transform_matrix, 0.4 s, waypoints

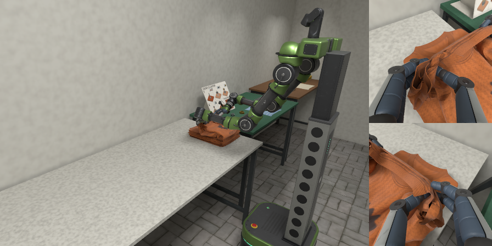R 698 -81 919, 58 50 -65, 67 -74 4, 0, tips 0 -5 142, 12 9 144, -12 8 145. L 694 111 919, 61 -46 -64, -62 -78 -3, 2, tips 0 9 141, 12 -10 145, -12 -11 145. Base. Camera -377 1723 1670, 57 -74 -36, -79 -62 3
right matrix: 0.459 0.674 0.579 0.698 0.456 -0.738 0.497 -0.081 0.762 0.036 -0.647 0.919; gripper: 0.000; thumb: 0.000 -0.005 0.142; index: 0.012 0.009 0.144; middle: -0.012 0.008 0.145
left matrix: 0.488 -0.622 0.613 0.694 -0.419 -0.783 -0.460 0.111 0.766 -0.032 -0.642 0.919; gripper: 0.002; thumb: 0.000 0.009 0.141; index: 0.012 -0.010 0.145; middle: -0.012 -0.011 0.145
base: 0.000 0.000 0.000

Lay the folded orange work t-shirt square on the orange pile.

right matrix: 0.531 0.655 0.538 0.719 0.459 -0.756 0.467 -0.081 0.712 -0.001 -0.702 0.904; thumb: 0.000 0.019 0.126; index: 0.012 -0.012 0.134; middle: -0.012 -0.013 0.133
left matrix: 0.563 -0.602 0.566 0.714 -0.417 -0.799 -0.434 0.112 0.713 0.008 -0.701 0.905; gripper: 0.000; thumb: 0.000 -0.015 0.127; index: 0.012 0.010 0.134; middle: -0.012 0.010 0.134
